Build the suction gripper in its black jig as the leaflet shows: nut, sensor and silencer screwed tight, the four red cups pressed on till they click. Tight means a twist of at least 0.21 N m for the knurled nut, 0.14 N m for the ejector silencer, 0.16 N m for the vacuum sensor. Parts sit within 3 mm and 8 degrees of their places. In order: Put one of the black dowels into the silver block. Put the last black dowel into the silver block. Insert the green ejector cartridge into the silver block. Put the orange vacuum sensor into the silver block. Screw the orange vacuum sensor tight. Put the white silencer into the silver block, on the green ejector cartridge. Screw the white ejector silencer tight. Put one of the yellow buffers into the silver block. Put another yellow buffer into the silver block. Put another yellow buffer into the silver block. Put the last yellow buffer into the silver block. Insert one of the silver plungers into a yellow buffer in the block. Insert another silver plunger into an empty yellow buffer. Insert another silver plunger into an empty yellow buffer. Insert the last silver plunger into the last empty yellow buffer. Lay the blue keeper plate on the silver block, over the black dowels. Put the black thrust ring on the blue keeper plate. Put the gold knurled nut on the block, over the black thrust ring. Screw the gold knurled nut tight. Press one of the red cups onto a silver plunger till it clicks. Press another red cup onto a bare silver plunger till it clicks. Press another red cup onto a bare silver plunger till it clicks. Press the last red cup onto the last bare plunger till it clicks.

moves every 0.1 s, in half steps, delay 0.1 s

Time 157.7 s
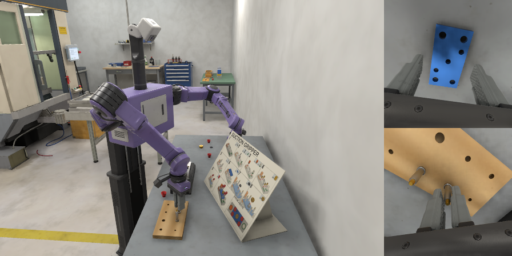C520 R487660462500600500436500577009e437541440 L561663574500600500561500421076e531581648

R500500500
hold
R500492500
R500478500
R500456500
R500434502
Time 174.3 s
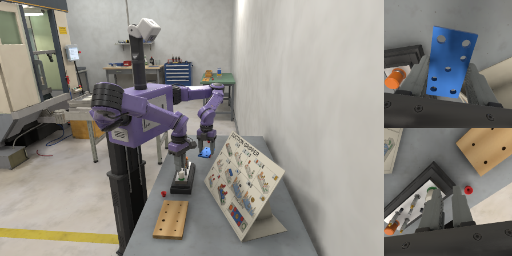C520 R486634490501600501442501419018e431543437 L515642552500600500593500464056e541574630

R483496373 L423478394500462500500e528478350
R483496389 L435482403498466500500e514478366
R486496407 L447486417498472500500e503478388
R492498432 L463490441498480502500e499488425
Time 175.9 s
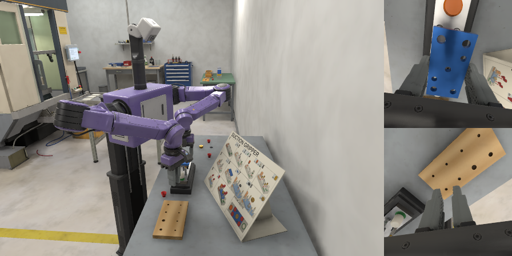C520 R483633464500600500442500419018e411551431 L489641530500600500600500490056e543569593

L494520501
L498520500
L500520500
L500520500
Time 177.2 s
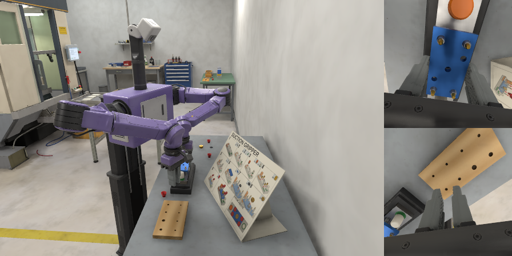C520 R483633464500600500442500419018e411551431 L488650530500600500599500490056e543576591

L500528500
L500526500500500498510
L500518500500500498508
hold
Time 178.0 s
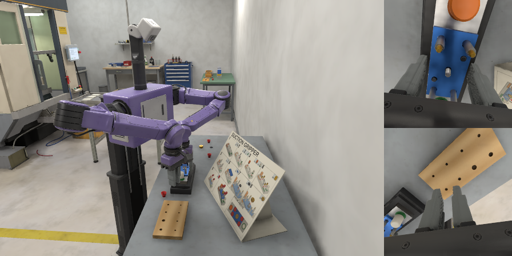C520 R483633464500600500442500419018e411551431 L488654530500600500600500490064e543578591

Re500498500 L500430500e503460510
L505412503500500502478e503450518
L527422520500502500500
L555450542500506500500
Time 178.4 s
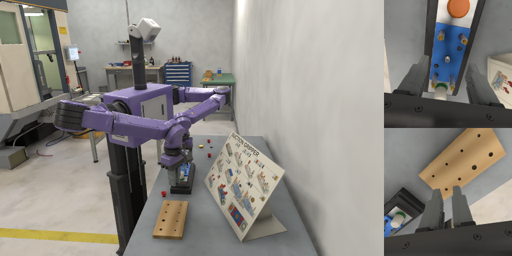C520 R483633464500600500442500419018e411551431 L490641531500600500599500490042e543570594

L580484561500508500500e509496614
L592508571502508502500e503518627
L594522575502508500500e493528626
L594528573502508500500e485530626
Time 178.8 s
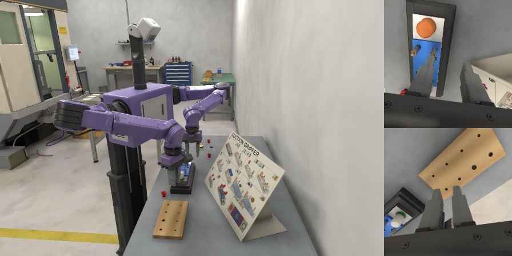C520 R483633464500600500442500419018e411551431 L504640542500600500599500485042e544571615

L594528571502508500500
L594528571502508500500
L592526571502508500500
L585524566500506498500
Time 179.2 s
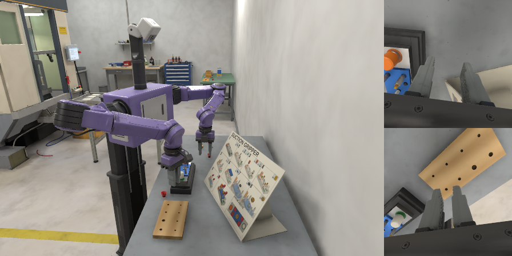C520 R483633464500600500442500419018e411551431 L521645555499600500598501480042e539574635

L567518553500504498500
L548514537500504498500
L527506520
hold
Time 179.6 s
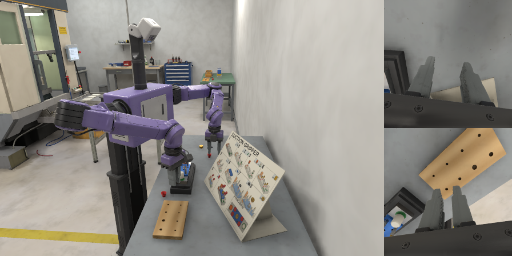C520 R483633464500600500442500419018e411551431 L531648562500600499597500477042e534575645

hold
hold
B499500500
B492500504
L498500500 B478500511
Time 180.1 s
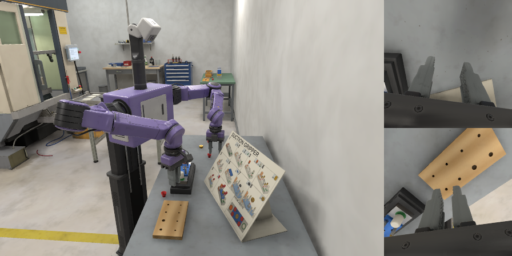C520 R483633464500600500442500419018e410551431 L531648563500600500597500477042e533575645

B462499521
B449498530
B442498534
B439498532
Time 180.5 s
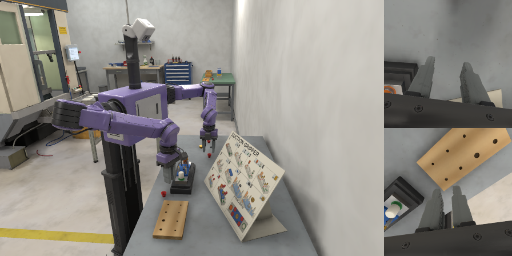C520 R474633475499600500446500416018e402551439 L517648576500600500598500482042e511575661

L500500500 B442498531
B451498527
B463498520
L506502497 B479499511
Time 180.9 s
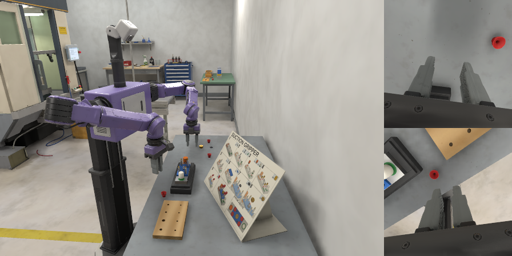C520 R460632489500600500453500412018e393551447 L495647594501600500600499490042e486575677

Le500510498
hold
hold
hold
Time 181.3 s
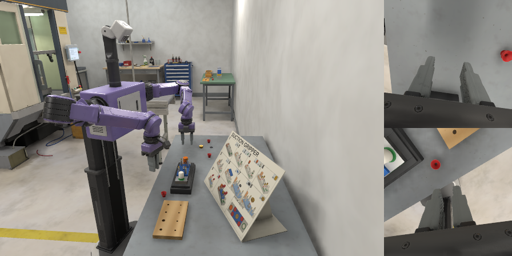C520 R459633491500600500454500411018e392551448 L493648596500600500600500491042e483576678

L494498501500500500500
hold
hold
hold
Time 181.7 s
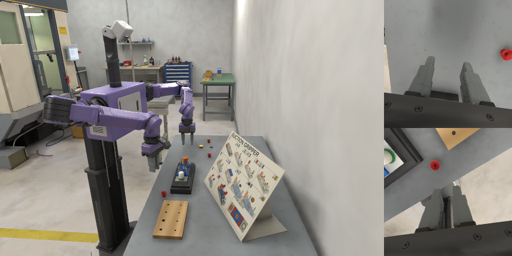C520 R458632491500600500454500411018e392551448 L492647596500600500600500491042e483576677

R496500486 L518506515 B500500500
R488500474 L533510533
R477498457 L558518560
R476498449 L574524576
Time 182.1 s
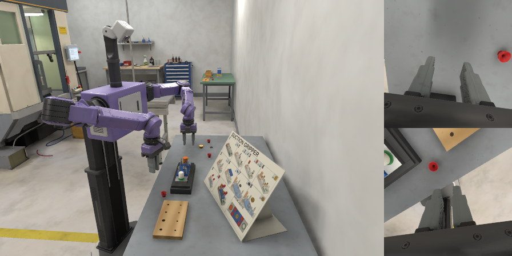C520 R458633488500600500454500411018e388553447 L496649599500600500600500491042e481576681

R478500451 L588530588
R484500460 L593532593
R490500477 L595530595
L595530595
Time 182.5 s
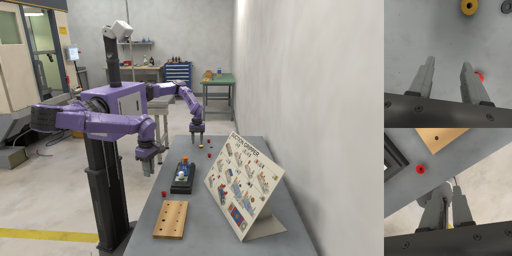C520 R454633480500600500454500411018e380558445 L511654614500600500600500491042e474577687

L593530591
L585534582
L564536561e503510495
L540536536e507514493
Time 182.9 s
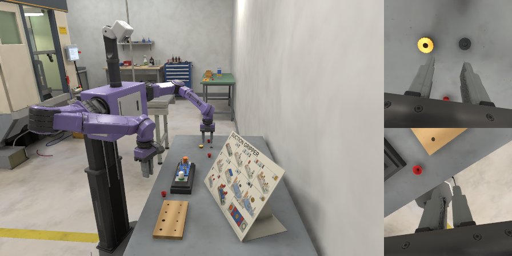C520 R454632480500600500454500411018e380558446 L527660630500600500600500491042e473577688

L517526516
hold
hold
hold
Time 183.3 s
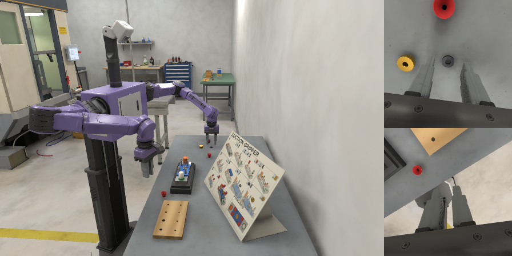C520 R454632480500600500454500411018e380558446 L531664633500600500600500491042e474579687

hold
L500512498
L500524498
L500532498
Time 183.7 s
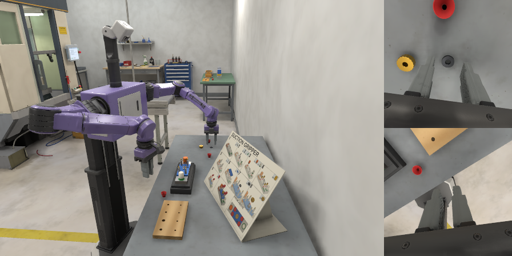C520 R454632480500600500454500411018e380558446 L531665633500600500600500491042e474579687

L500530500
L500520500
hold
hold
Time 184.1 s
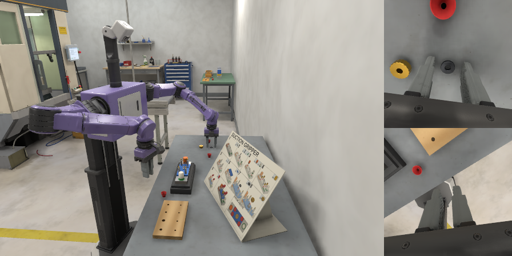C520 R454632480500600500454500411018e380558446 L531670633500600500600500491042e475580686

L500500500500500500468
hold
L500500500
hold
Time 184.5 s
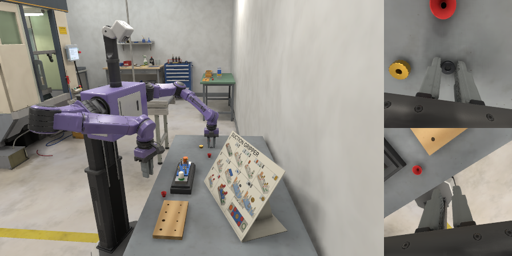C520 R454632480500600500454500411018e380558446 L531670633500600500600500491020e475580686

L500498500
L500486500
L500470500
L500440500
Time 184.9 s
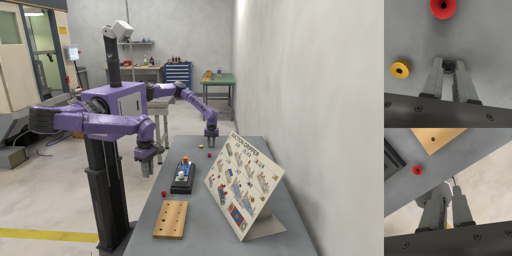C520 R454632480500600500454500411018e380558446 L531668633500600500600500491020e475579686

L499414496
L497390490
L490382477500504502500
L481390456500508502500
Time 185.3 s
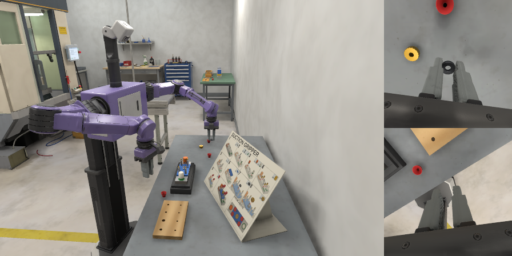C520 R454632480500600500454500411018e380558446 L530651631501600500600499491020e472576689

L471408431500512502500
L461436405500514502500e534490473
L454460385500516502500e549496460
L449482376500518500500
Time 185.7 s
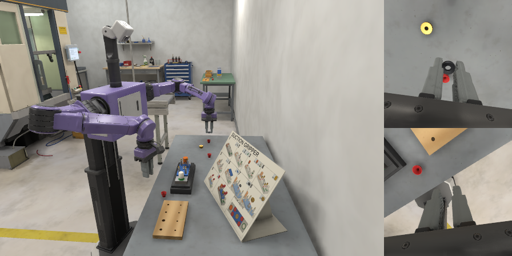C520 R454632480500600500454500411018e380558446 L524637617500600500599500483020e476574685

L449494374500518500500
L446500373500518500500
L446500373498520500500e561496420
L446498373498520500500e558498412
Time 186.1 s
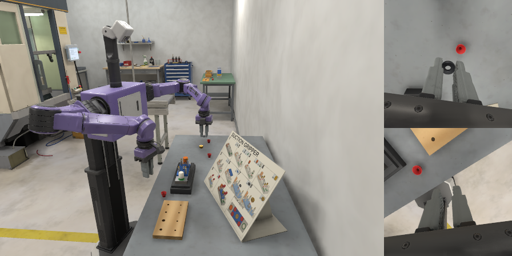C520 R454632480500600500454500411018e380558446 L515637594500600501596500472020e487572673

L448498372498520500500e554498403
L448500372498518500500e549496398
L448500372498518500500e544500386
L448500372498518500500e535500383
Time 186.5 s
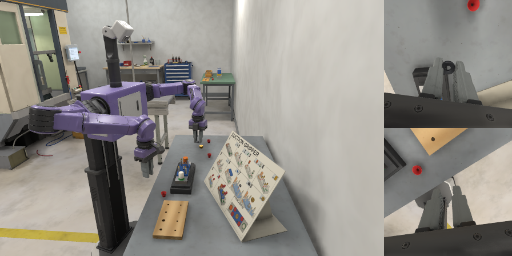C520 R454632480500600500454500411018e380558446 L506637572500600500592500461020e496572654

L446500373498520500500e527498381
L446500373498520500500e518504376
L449502374498518500500e508502377
L451510378498518500500e500512379
